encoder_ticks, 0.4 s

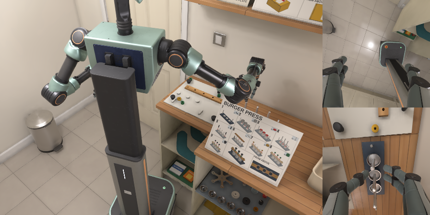R joints 3 57 80 57 -88 12, 419 -578 165, 0 0 -100, 94 -34 0, 31, tips 0 -25 145, 12 24 147, -12 24 146. L joints -39 26 138 20 -96 109, 216 282 127, 0 0 -100, 0 -100 0, 126, tips 0 75 145, 12 -74 147, -12 -74 147. Torso joints 931. Base. Camera -922 -514 1203, 70 26 -66, 32 -95 -3
2082,2700,2961,2700,1049,2180,31,0,-25,145,12,24,147,-12,24,146,1601,2338,3622,2270,960,3286,126,0,75,145,12,-74,147,-12,-74,147,931,0,0,2048

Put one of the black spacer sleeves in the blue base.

2083,2700,2961,2699,1049,2181,31,0,-25,145,12,23,146,-12,23,146,1602,2338,3621,2271,960,3286,126,0,75,145,12,-74,147,-12,-74,147,931,0,0,2048
